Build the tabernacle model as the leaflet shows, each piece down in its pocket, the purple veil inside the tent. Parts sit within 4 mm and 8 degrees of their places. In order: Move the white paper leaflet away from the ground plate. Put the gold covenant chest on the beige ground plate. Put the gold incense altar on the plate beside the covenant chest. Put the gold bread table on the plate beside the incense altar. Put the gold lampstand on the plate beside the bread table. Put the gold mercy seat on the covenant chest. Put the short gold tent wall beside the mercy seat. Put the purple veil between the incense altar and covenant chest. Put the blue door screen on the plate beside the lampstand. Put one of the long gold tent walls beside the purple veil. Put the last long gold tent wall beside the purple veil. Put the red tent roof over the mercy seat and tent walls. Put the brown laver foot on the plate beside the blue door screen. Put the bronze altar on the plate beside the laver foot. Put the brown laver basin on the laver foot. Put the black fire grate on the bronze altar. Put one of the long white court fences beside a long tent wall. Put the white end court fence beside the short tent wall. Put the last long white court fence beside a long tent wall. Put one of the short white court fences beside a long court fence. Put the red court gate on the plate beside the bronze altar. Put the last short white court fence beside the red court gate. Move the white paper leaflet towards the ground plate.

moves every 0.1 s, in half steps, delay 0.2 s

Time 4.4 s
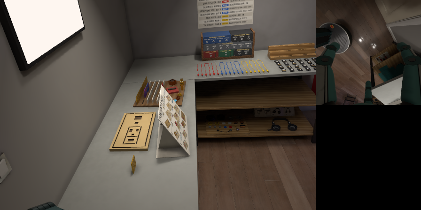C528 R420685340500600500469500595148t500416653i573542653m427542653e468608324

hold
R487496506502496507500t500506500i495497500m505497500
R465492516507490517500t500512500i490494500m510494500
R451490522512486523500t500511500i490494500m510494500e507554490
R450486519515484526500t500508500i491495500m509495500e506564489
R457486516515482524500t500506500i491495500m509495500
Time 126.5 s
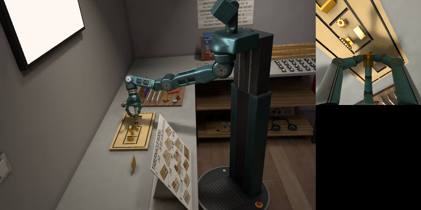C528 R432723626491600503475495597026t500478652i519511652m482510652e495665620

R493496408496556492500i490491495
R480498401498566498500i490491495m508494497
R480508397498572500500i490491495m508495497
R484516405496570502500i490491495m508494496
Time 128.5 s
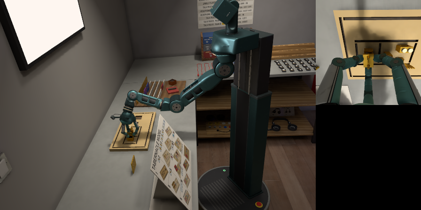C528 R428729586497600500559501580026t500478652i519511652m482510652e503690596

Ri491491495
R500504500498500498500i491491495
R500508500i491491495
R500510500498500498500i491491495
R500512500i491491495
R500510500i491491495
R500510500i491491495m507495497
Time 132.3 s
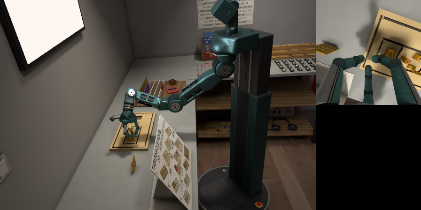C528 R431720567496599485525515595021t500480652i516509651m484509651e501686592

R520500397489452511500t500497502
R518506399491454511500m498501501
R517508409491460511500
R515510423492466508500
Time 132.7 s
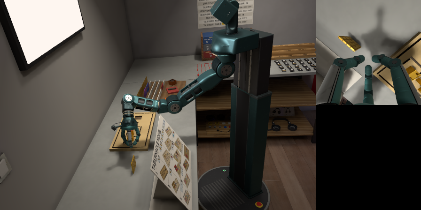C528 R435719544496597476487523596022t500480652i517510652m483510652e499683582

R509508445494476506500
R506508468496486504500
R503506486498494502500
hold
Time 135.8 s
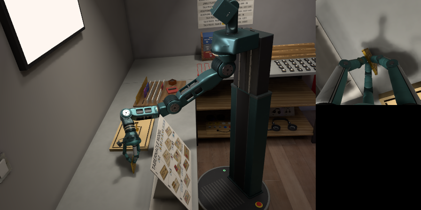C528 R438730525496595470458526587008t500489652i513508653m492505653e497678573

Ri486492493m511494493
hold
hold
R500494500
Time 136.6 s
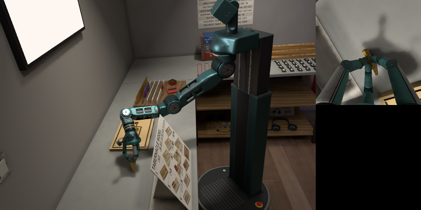C528 R438728525496595470458526587003t500492652i512507653m493504652e497678573

R500482500
R500486500
R500490500
hold
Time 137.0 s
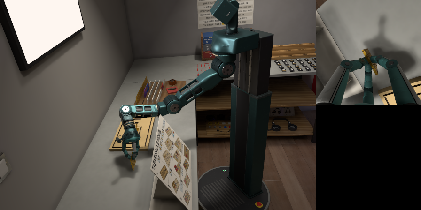C528 R438724525496595470458526587003t500492652i512507653m493504652e497677573

R500498500
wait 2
R497496512500512500500
R490490527500526498500
R485484545502540498500
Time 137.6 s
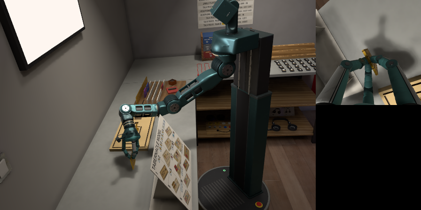C528 R438723525496595470458526587003t500492652i512507653m493504652e497677573

R479476559502552500500
R478472569502562502500
R478470575504568502500
R480474575504568504500
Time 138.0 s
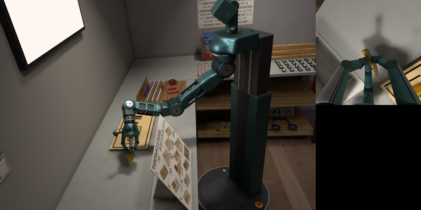C528 R435720534489596473484526595003t500492652i512507653m493504652e501686578

R482480575504568504500
R484490575504570504500
R486498575502570504500
R488510571502568504500
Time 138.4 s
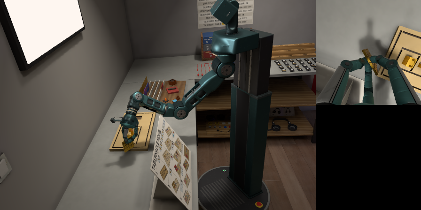C528 R430714551476596484533523592003t500492652i512507653m493504652e508694583

R490520567502566504500
R491528559502560504500
R493532547502552504500
R496528530500536504500
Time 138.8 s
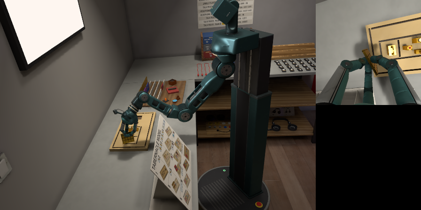C528 R427716567469595500573524564003t500492652i512507653m493504652e513700585

R497522516500520502500
R498512508502508502500
hold
R500502500
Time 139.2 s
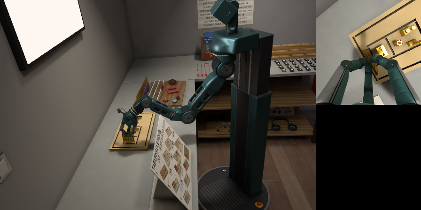C528 R426721575468594508588526541003t500492652i512507653m493504652e517703584

hold
hold
hold
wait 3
R502502500
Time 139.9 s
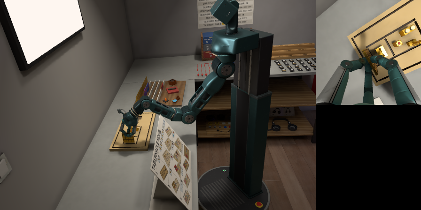C528 R426722575468594509588526540003t500492652i512507653m493504652e518704584

R502506500502502498500
R500508500
R500508500
R500510500
R500510500
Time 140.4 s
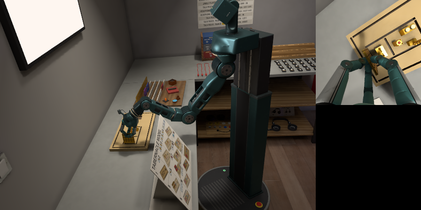C528 R426724575469594510588525540003t500492652i512507653m493504652e518704584

R500510500
R500510500
R500510500
R500508500
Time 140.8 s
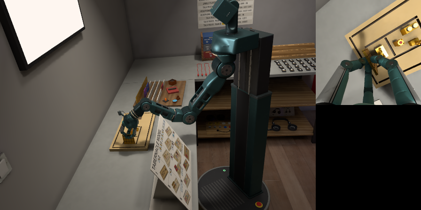C528 R426726575469594510588525540003t500492652i512507653m493504652e519704584

R500506500
hold
hold
R500502500t500506496i488493493m508495494
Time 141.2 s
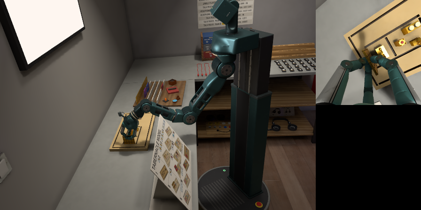C528 R426727575469594510588525540003t500492652i512507653m493504652e519705584

Rt500499498i494497496m501499497
Rt500491500i502501499m493504500
Rt500489501i505503499m490506501
Rt500489502i505503500m489506502
Rt500495501m493504501
Rt500499500i501501500m498501500
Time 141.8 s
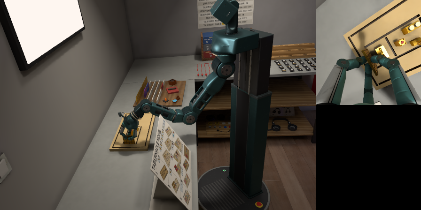C528 R426728575469594510588525540013t500485652i514508652m488507651e519705584

hold
hold
hold
R500494502
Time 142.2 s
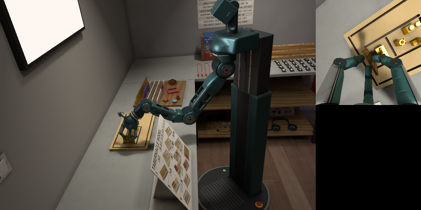C528 R426728575469594510588525540023t500480653i517510652m482510652e519705584

R500486502
R500478500
R500474500
R500470500
R500468500500498496500
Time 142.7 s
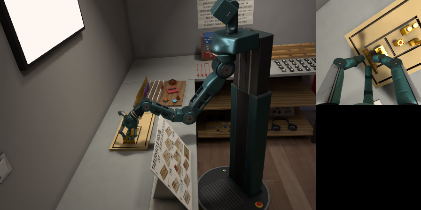C528 R426725576469594510588525540023t500480652i517510652m482510652e518704584

R498468500497498486500
R496470500495496478500
R496468500492494472500
R498464500490494471500
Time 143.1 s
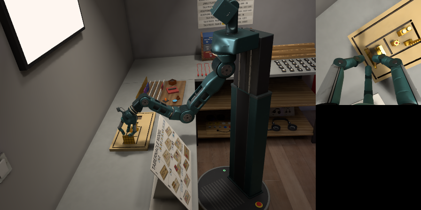C528 R426718576473596509589522540023t500480652i517510652m482510652e514701584

R498466502492496474500
R500472502495496480500
R500478500495496486500
R500484500495498490500
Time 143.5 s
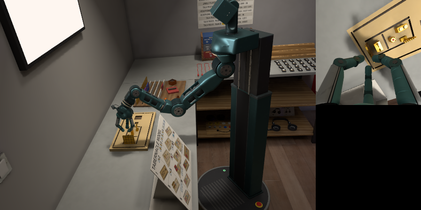C528 R426712576492600503590506543023t500480652i517510652m482510652e503689586

R500494500498500494500
hold
hold
hold
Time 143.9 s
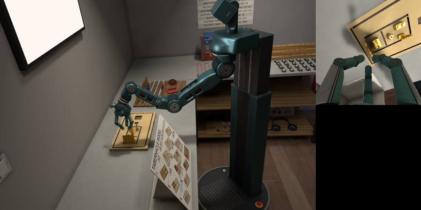C528 R426708576500600500590500544023t500480652i517510652m482510652e499684587

B497500497
B488500487
B475500476
R505494508 B462501468
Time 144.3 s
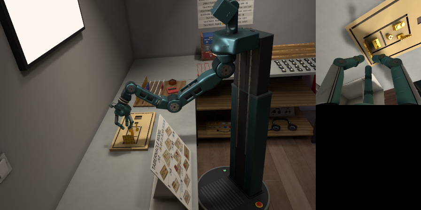C528 R426709578500600500590500543023t500480652i517510652m482510652e499684587

B451501461
B443501452
B439502446
R502500500 B438502441
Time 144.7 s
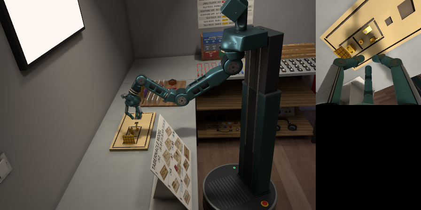C528 R442708606500600500595500531023t500480652i517510652m482510652e513683603

R501500502 B440502442
B445501446
B452501452
B462500462
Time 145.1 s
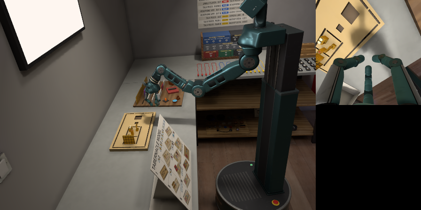C528 R471708641500600500599500513023t500480652i517510652m482510652e540684626

B474500473
R494504496 B488499487
R493506495 B497499491
B501499483
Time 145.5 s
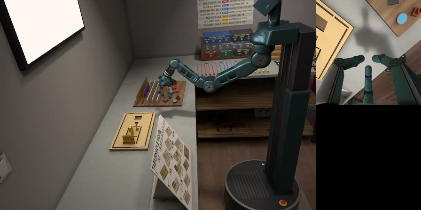C528 R490708658499600500600501503023t500480652i517510652m482510652e560684637

B501499468
R503498505 B501499455
B500499444
B500499436
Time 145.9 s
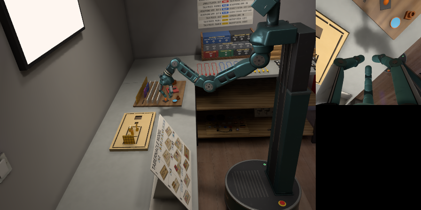C528 R492709666500600500600500498023t500480652i517510652m482510652e562684641

R498500501 B500499430
R500500500 B500499426
B500499424
B500499425
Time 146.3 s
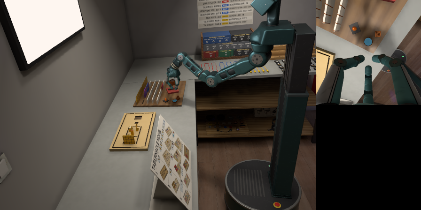C528 R506708696500600500598500478023t500480652i517510652m482510652e568684656

B500499429
B500499436
R498500499 B500499446
B500499456
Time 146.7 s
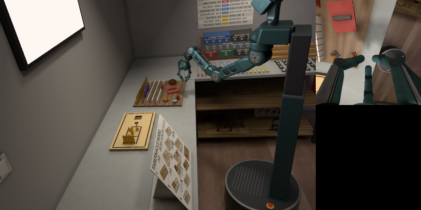C528 R528708725500600500590500457023t500480652i517510652m482510652e580684673

R498500499 B500499468
B500499481
R496500498 B502499494
R496500495 B509499500
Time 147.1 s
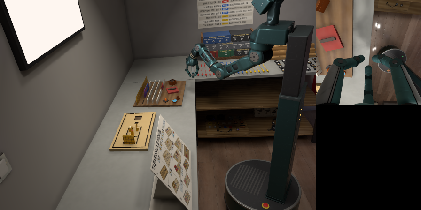C528 R543708739500600500585500447023t500480652i517510652m482510652e589684682

R496500498 B521499502
B534499503
B545500506
B554500507
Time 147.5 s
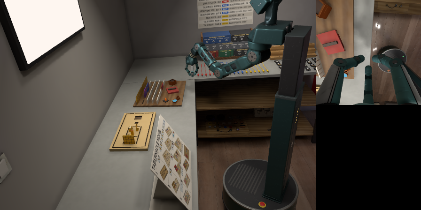C528 R540707743500600501584501445023t500480652i517510652m482510652e587684685

B560500505
B563500504
B563501504
B560501504
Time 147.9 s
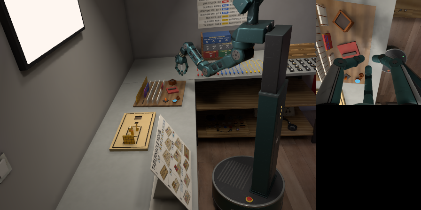C528 R519708757500600500584500445023t500480652i517510652m482510652e569684698

B556501503
B548501501
B538501501
B526501500
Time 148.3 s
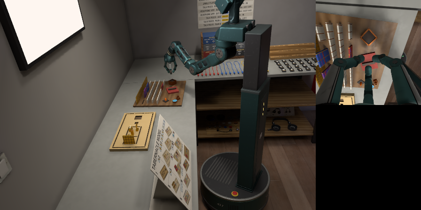C528 R497709771500600500584500446023t500480652i517510652m482510652e547684713

B514501500
hold
hold
hold
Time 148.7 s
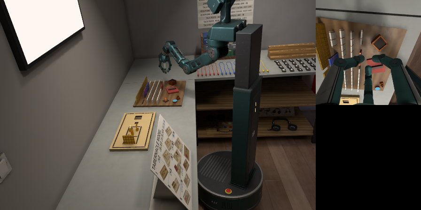C528 R489709776500600500584500446023t500480652i517510652m482510652e536684719

hold
hold
hold
hold
